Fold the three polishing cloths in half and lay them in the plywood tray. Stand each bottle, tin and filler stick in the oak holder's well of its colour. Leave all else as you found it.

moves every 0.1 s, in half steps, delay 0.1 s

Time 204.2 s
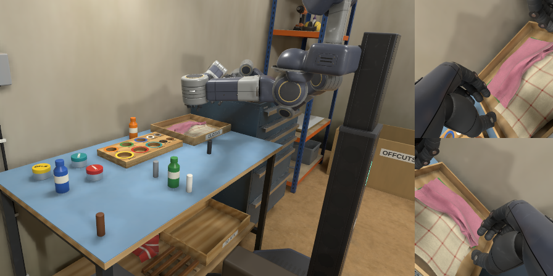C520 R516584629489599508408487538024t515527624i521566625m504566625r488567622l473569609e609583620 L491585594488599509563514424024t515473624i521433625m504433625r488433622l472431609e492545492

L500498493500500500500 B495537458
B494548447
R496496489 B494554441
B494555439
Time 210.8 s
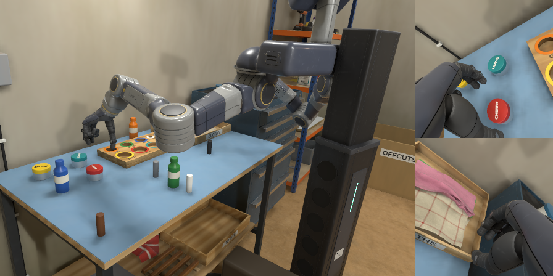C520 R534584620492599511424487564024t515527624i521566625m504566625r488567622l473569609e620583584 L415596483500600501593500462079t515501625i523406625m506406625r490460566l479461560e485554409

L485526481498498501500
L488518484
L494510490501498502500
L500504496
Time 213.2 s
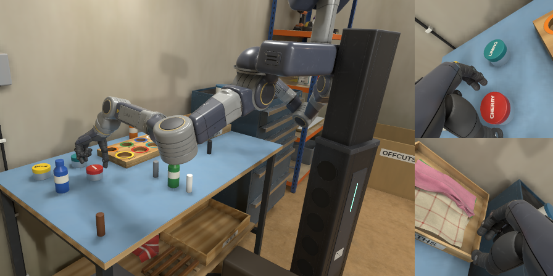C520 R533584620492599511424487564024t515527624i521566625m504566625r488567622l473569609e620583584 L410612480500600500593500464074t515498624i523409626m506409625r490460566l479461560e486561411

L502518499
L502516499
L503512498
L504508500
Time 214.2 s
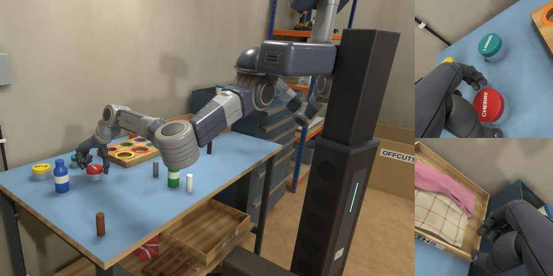C520 R533584620492599511424487564024t515527624i521566625m504566625r488567622l473569609e620583584 L410616480500600500593500464069t515495624i523411626m506411625r490460566l478461560e487563412

L502498499t500495500i500504500m500505500
Lt500495500i500504500m500505500
Lt500495500i500504500m500505500
Lt500496500i500504500m500505500
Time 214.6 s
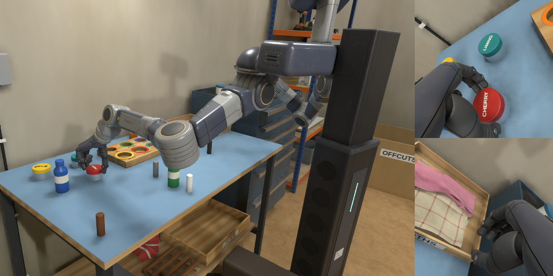C520 R533584620492599511424487564024t515527624i521566625m504566625r488567622l473569609e620583584 L410616480500600500593500464056t515488624i523416626m506418625r490460566l478461560e487563412

Lt500496500i500504500m500505500
Lt500496500i500505500m501500500
Lt500501500i500505500
Li500501500m500501500
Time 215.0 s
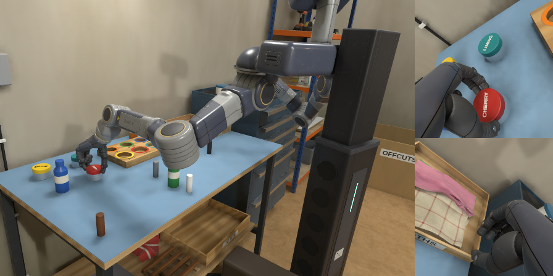C520 R533584620492599511424487564024t515527624i521566625m504566625r488567622l473569609e620583584 L410616480500600500593500464051t515486624i523420626m506420626r490460566l478461560e487563412

Lt500492499i500503499m500505499r500500499l500500499
Lt501483498i500506499m500509498r500500497l501500497
Lt501478497i499509499m500510498
Lr500500497l501499497
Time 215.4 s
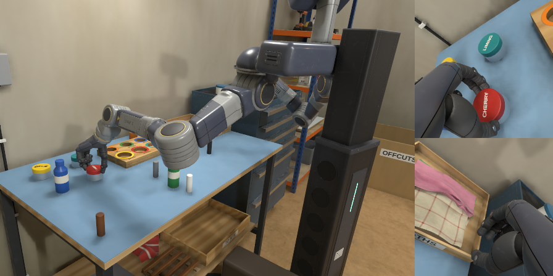C520 R533584620492599511424487564024t515527624i521566625m504566625r488567622l473569609e620583584 L410616480500600500593500464048t515484624i524421625m507421625r490460563l479461557e487563412

Li499511498m499512497r500500497
Lr500500497l500500498
Lr500500497l500500498
hold
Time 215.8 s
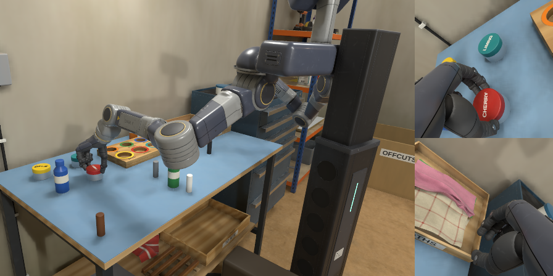C520 R533584620492599511424487564024t515527624i521566625m504566625r488567622l473569609e620583584 L410616480500600500593500464047t515484624i524422625m506422625r490460560l479460554e487563412

Lt502479496i499510499m500511498r500499497l500499498
hold
hold
Lr499499499l500499498
hold
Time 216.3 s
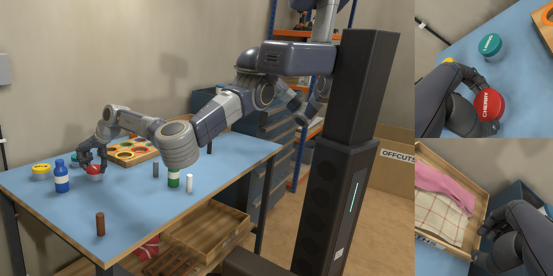C520 R533584620492599511424487564024t515527624i521566625m504566625r488567622l473569609e620583584 L410616480500600500593500464047t516484624i524422625m506422625r490459557l478459551e487563412

hold
L503494501r500499499
L503490501
L503480501
L503472501
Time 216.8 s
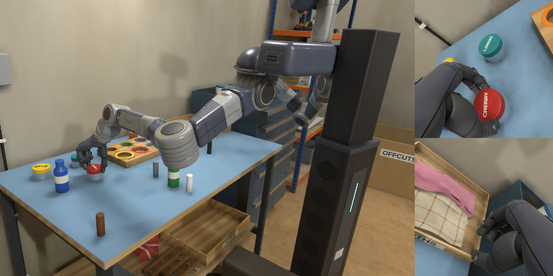C520 R533584620492599511424487564024t515527624i521566625m504566625r488567622l473569609e620583584 L410615481500600500593500464047t516484624i524422625m506422626r490458556l478458551e487562411

L503464501
L504460502e490476499
L506458506
L509462511
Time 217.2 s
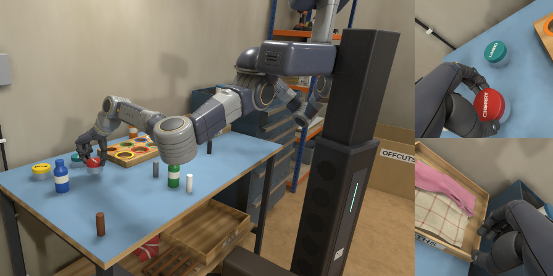C520 R533584620492599511424487564024t515527624i521566625m504566625r488567622l473569609e620583584 L410608481500600500593500464047t516484624i524422625m506422626r490458556l478458551e485558411

L513472523500502500500
L518482536500504500500
L525490548500506500500
L529496555498506501500e478496522
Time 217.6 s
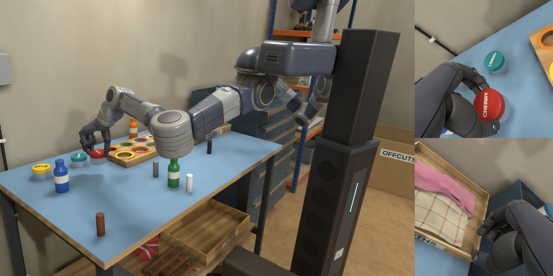C520 R533584620492599511424487564024t515527624i521566625m504566625r488567622l473569609e620583584 L413603487500600500593500462047t516484624i524422625m506422626r490458556l478458551e482557413

L532498560500506500500e477496525
L532498560500506500500t500479496r500499500e476498527
L534498559500506500500e476500530
L531498558500506500500e477502532
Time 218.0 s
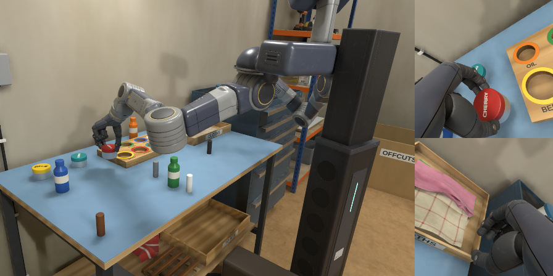C520 R533584620492599511424487564024t515527624i521566625m504566625r488567622l473569609e620583584 L420603501500600500591500458047t515484624i524422625m506422626r490457556l478458551e477556419

L532498560500506500500e475502537
L532498560500506500500e474500540
L531498558500506500500e476500539
L531496558501506502500e477500541
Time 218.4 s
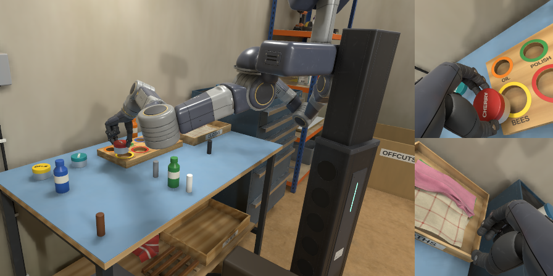C520 R533584620492599511424487564024t515527624i521566625m504566625r488567622l473569609e620583584 L426603514500600499589499454047t515484624i524422625m506422626r490457556l478458551e472557427

L531496558501506502500
L529498555500504500500
L525498548500504500500
L523498540502504499500
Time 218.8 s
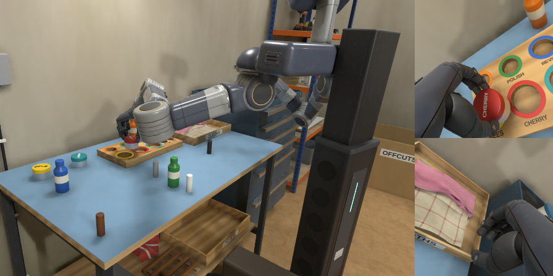C520 R534584620492599511424487564024t515527624i521566625m504566625r488567622l473569609e620583584 L432603526500600500587500451047t515484624i524422625m506422626r490457556l478458551e468557436

L518502531
L514508524500502500500
L513514518e495502519
L511516512e496502514
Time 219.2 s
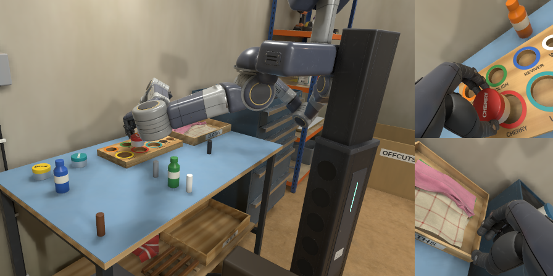C520 R534584620492599511424487564024t515527624i521566625m504566625r488567622l473569609e620583584 L436604533500600500586500449047t515484624i524422625m506422626r490457556l478458551e467558441

L509510508
L505506504
L503502501
hold
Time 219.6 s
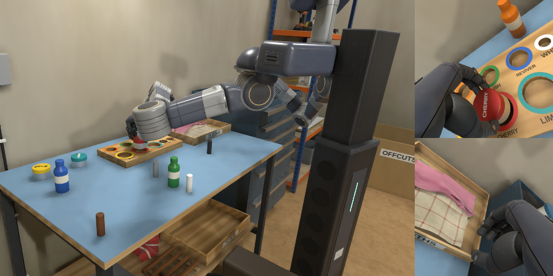C520 R534584620492599511424487564024t515527624i521566625m504566625r488567622l473569609e620583584 L437607535500600500586500449047t515484624i524422625m506422626r490457556l478458551e467559442

hold
L502500499
L502502496
L502506496
L502508496
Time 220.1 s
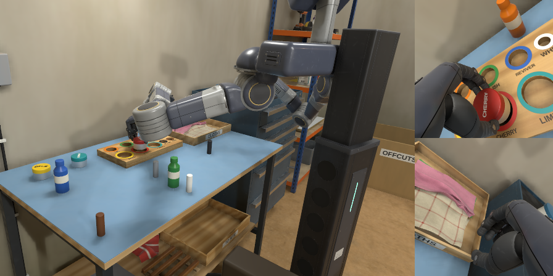C520 R534584620492599511424487564024t515527624i521566625m504566625r488567622l473569609e620583584 L437608535500600500586500449047t515484624i524422625m506422626r490457556l478458551e467560442

L501510497
L502512499
L502514499
L502514499
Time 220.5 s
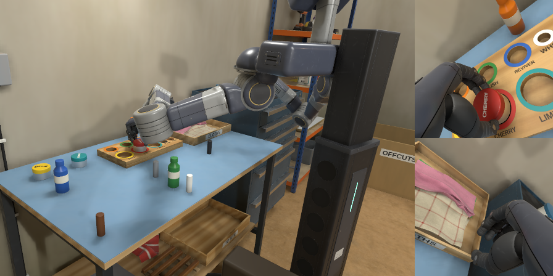C520 R534584620492599511424487564024t515527624i521566625m504566625r488567622l473569609e620583584 L437611535500600500586500449047t515484624i524422625m506422626r490457556l478458551e468561442

L502512499
L502512499
L502508499
L503506498
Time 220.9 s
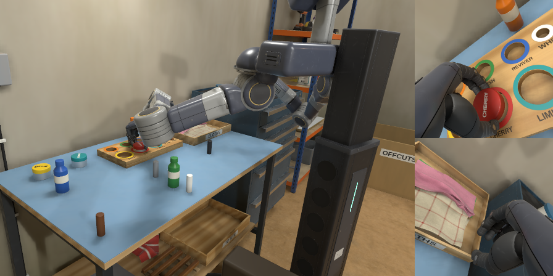C520 R534584620492599511424487564024t515527624i521566625m504566625r488567622l473569609e620583584 L437613535500600500586500449047t515484624i524422625m506422626r490457556l478458551e468563442

Lt502479496i498510499m501511497
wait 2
Lt501489499i499505500m500506499
Lt499500500i501500500m499500500
Lt500502500i500499500m500499500
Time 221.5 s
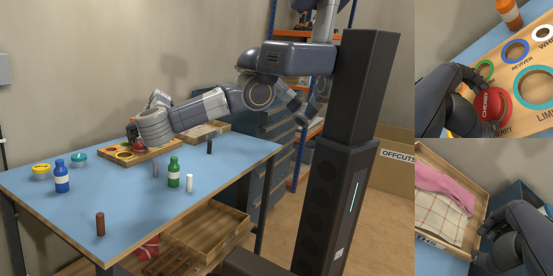C520 R534584620492599511424487564024t515527624i521566625m504566625r488567622l473569609e620583584 L437613534500600500586500449049t515485625i523421626m506421625r490457556l478458551e468563442

Lt500502500i500497500m500497500
Lt500503500i500496500m500497500
Lt500508500i500493500m500493500r500501502l500501501
Lt500511500i500491500m500490500r500500504l501502505
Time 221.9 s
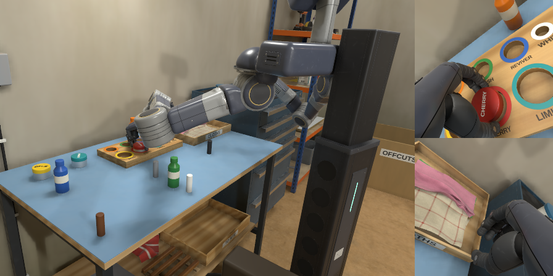C520 R533584620492599511424487564024t515527624i521566625m504566625r488567622l473569609e620583584 L437614534500600500586500449058t515490625i524416626m506417625r490457557l478459551e468563442

Lr500501504l500501504
Lt500504500r500503504l500501503
Lr500503504l500501504
Lr500501505l501501504
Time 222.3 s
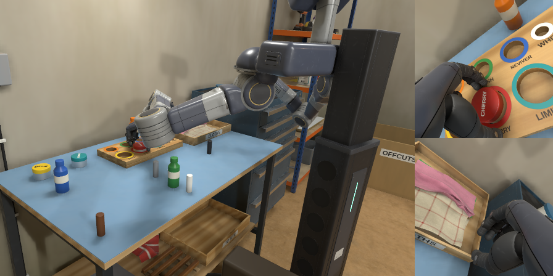C520 R534584620492599511424487564024t515527624i521566625m504566625r488567622l473569609e620583584 L437614534500600500586500449074t515498625i524409626m506409625r490460562l478461556e468563442

hold
hold
Ll500500501
L502496499
L502492499
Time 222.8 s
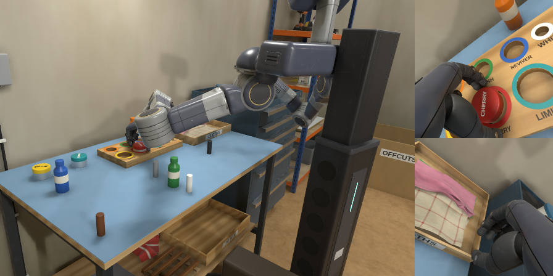C520 R534584620492599511424487564024t515527624i521566625m504566625r488567622l473569609e620583584 L437614534500600500586500449074t515498625i524409626m506409625r490460566l479461559e468563442

L502482499
L502470499e492480502
L502464499501500502500
L502464499
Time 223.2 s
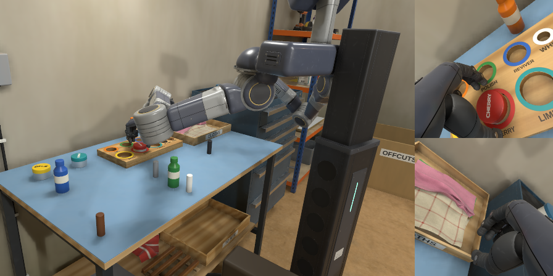C520 R534584620492599511424487564024t515527624i521566625m504566625r488567622l473569609e620583584 L437609534500600500586500449074t515498625i524409626m506409625r490460566l478461560e467560441

L502470499
L503478501
L502488499
L502494499
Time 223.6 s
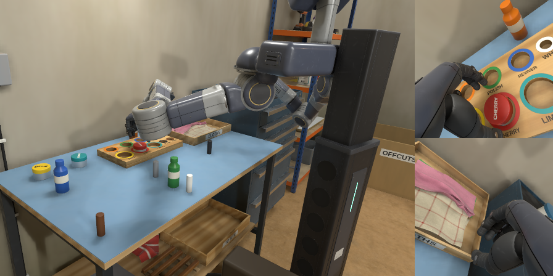C520 R534584620492599511424487564024t515527624i521566625m504566625r488567622l473569609e620583584 L437604535500600500586500449074t515498625i524409626m506409625r490460566l478461560e467558442

hold
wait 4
L499500498
hold
hold
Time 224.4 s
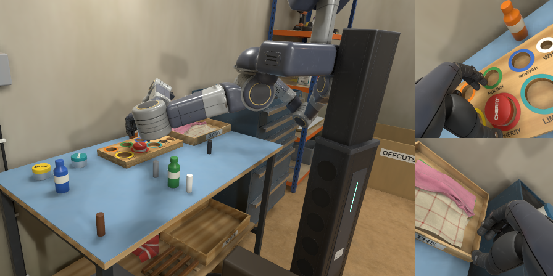C520 R534584620492599511424487564024t515527624i521566625m504566625r488567622l473569609e620583584 L437604534500600500586500449074t515498625i524409626m506409625r490460566l478461560e467558442

hold
L500498496
L494498494
L487496489500498500500
L478496482
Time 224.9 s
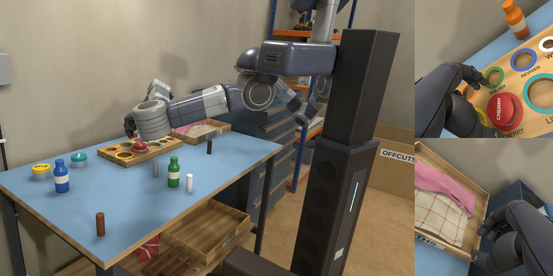C520 R534584620492599511424487564024t515527624i521566625m504566625r488567622l473569609e620583584 L435604533500600500586500449074t515498625i524409626m506409625r490460566l478461560e467558441

L467494475500496500500e502490487
L460494470500494500500e503490485
L452494465500494500500e503492485
L448494461500494500500e503490485
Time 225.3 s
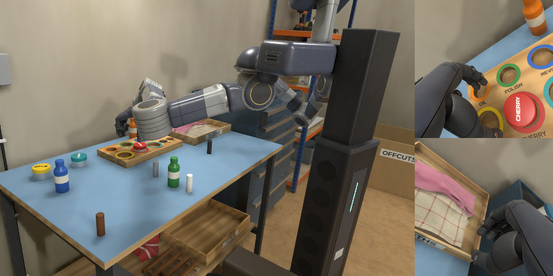C520 R534584620492599511424487564024t515527624i521566625m504566625r488567622l473569609e620583584 L426603527500600500588500453074t515498625i524409626m506409625r490460566l479461560e468556437

L441492458500494500500
L441494458500494500500
L439496459500494500500
L440496460501494502500
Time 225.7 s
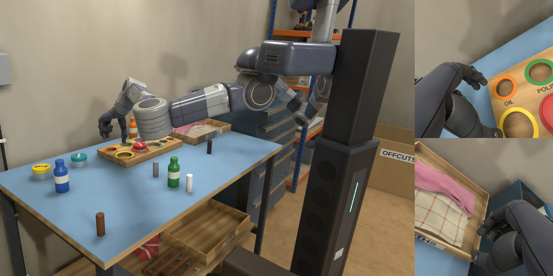C520 R534584620492599511424487564024t515527624i521566625m504566625r488567622l473569609e620583584 L412602518501600500590499457074t515498625i524409626m506409625r490460566l479461560e469555434

L440498463501494502500e499492498
L440500463500494500500
L441500465498494501500
L443502466499494503500
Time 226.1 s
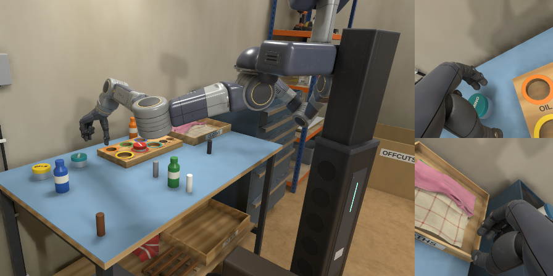C520 R533584620492599511424487564024t515527624i521566625m504566625r488567622l473569609e620583584 L398603510501600500592499461074t515498625i524409626m506409625r490460566l478461560e468554435

L453502469501496502500
L462502473500496500500
L471508482
L482516489501498502500e496500509
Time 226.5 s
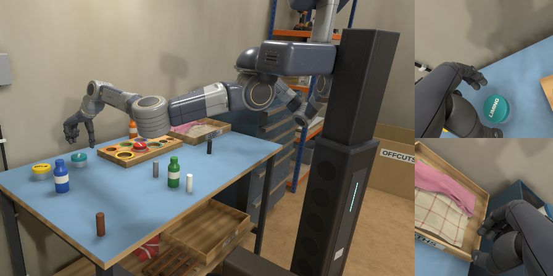C520 R533584620492599511424487564024t515527624i521566625m504566625r488567622l473569609e620583584 L388604504500600500593500463074t515498625i524409626m506409625r490460566l478461560e467555437

L493522492
L498524497
L502526499
L503526501
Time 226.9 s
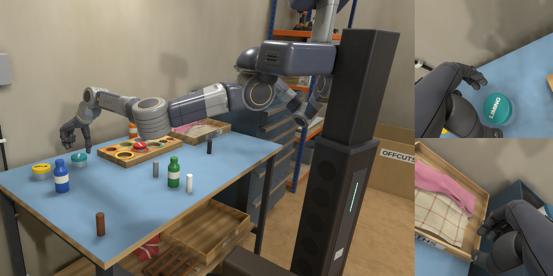C520 R533584620492599511424487564024t515527624i521566625m504566625r488567622l473569609e620583584 L387610503500600500593500464074t515498625i524409626m506409625r490460566l479461560e467557438

L504526500
L504524500
L502518499
L502510499
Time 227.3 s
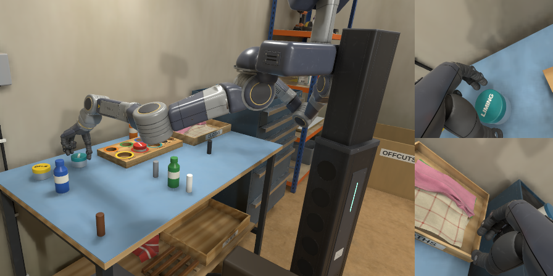C520 R533584620492599511424487564024t515527624i521566625m504566625r488567622l473569609e620583584 L387616503500600500593500464074t515498625i524409626m506409625r490460566l479461560e468560439

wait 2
L503498501
hold
Lt500497500i500503500m500504500
Lt500496500i500504500m500505500
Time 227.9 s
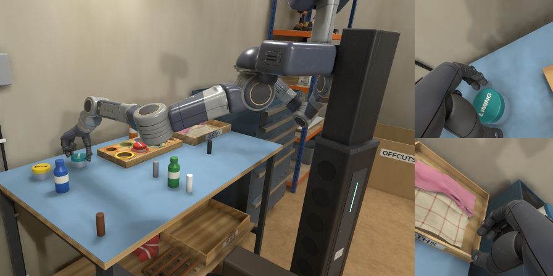C520 R533584620492599511424487564024t515527624i521566625m504566625r488567622l473569609e620583584 L387616503500600500593500464073t515497625i523410626m506409625r490460566l479461560e468560439

Lt500496500i500504500m500505500
Lt500496500i500504500m500505500
Lt500496500i500504500m500505500
Lt500496500i500504500m500505500
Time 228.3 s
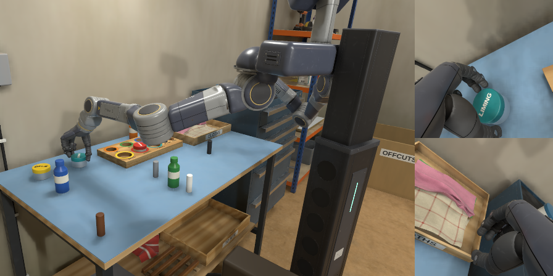C520 R533584620492599511424487564024t515527624i521566625m504566625r488567622l473569609e620583584 L387616503500600500593500464061t515492625i523415626m506416625r490460566l479461560e468560439

Lt500496500i500504500m500505500
Lt500496500i500505500m500505500
Lt500496500i500505500m500505500
Lt500496500i500505500m500500499
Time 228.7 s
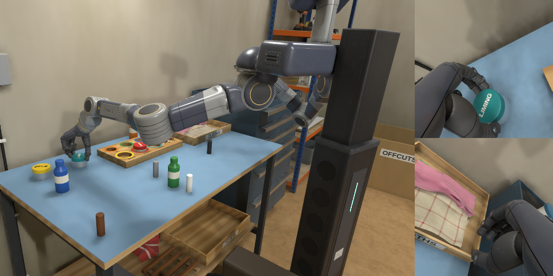C520 R533584620492599511424487564024t515527624i521566625m504566625r488567622l473569609e620583584 L387616503500600500593500464052t515488625i523421626m506422626r490460566l479461560e468560439

Lt500501500i500505500m500499500
Lt500496500i500502500m500503500
Lt501488499i500505499m500507499r500500498l500499498
Lt502479497i499508499m500510498r500500497l501500497
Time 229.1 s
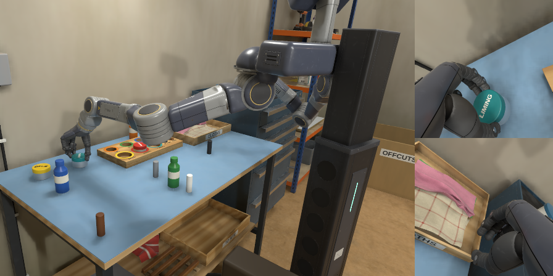C520 R533584620492599511424487564024t515527624i521566625m504566625r488567622l473569609e620583584 L387616503500600500593500464050t515487625i524423626m506423625r490460565l478461559e468560439

Lt502479496i499509498m500510497r500500497l501499497
Lt501478496i499511498m500512497r500500497l501499497
Lr500500497
Lr500500497l500500498
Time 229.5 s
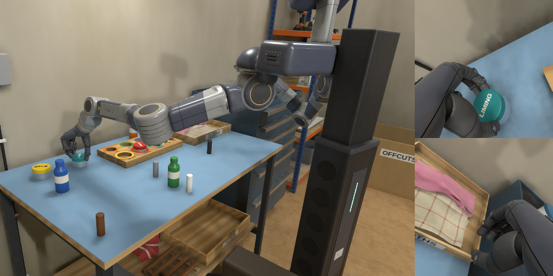C520 R533584620492599511424487564024t515527624i521566625m504566625r488567622l473569609e620583584 L387616503500600500593500464048t515486624i524423625m506423625r490460561l479460555e468560439

Lr500500497l500500498
hold
Lr500499497l500499498
hold
hold
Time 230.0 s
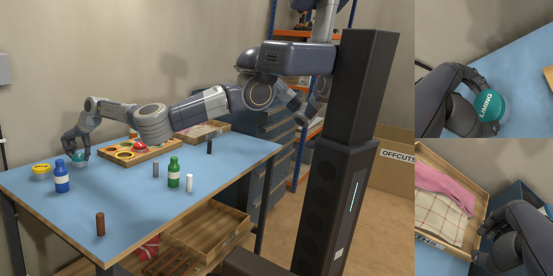C520 R533584620492599511424487564024t515527624i521566625m504566625r488567622l473569609e620583584 L387616504500600500593500464048t515486624i524423625m506423625r490459558l479459552e468560439

Lr499499499l500499499
hold
hold
Lr500498499
hold
L504496500
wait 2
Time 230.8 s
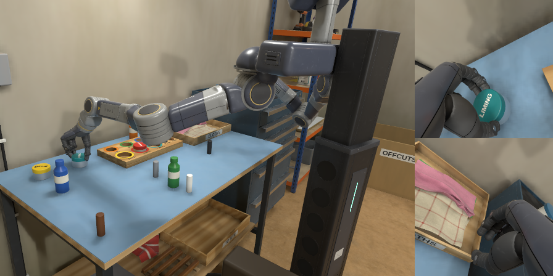C520 R533584620492599511424487564024t515527624i521566625m504566625r488567622l473569609e620583584 L387616504500600500593500464048t515486624i524423625m506423625r490457556l478458551e468560439

L502492499
L503486501
L504478500
L504470500
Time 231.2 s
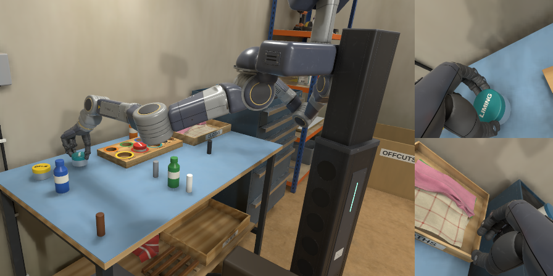C520 R533584620492599511424487564024t515527624i521566625m504566625r488567622l473569609e620583584 L387614504500600500593500464048t515486624i524423625m506423625r490457556l478458551e468559438

L504460500
L504454500e494474497
L507452500
L509454504
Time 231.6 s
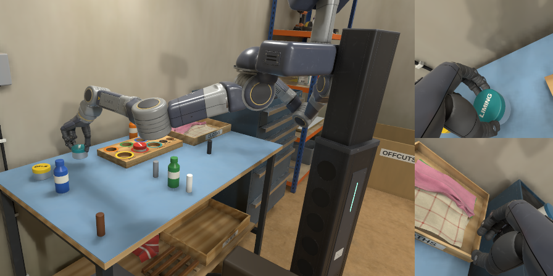C520 R533584620492599511424487564024t515527624i521566625m504566625r488567622l473569609e620583584 L388605504500600500593500464048t515486624i524423625m506423625r490457556l478458551e467555437

L519462512
L530470520499502498500
L540482530500504500500
L550492538500506500500e498496501
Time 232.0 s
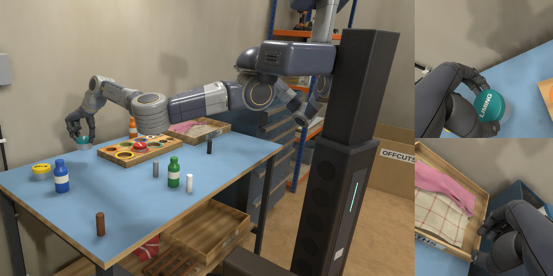C520 R533584620492599511424487564024t515527624i521566625m504566625r488567622l473569609e620583584 L393599508500600500593500463048t515486624i524423625m506423625r490457556l478458551e467553436

L557498543500508500500e498496504
L561496546500508500500e499500505
L564498547500508500500e495500512
L562498548500508500500
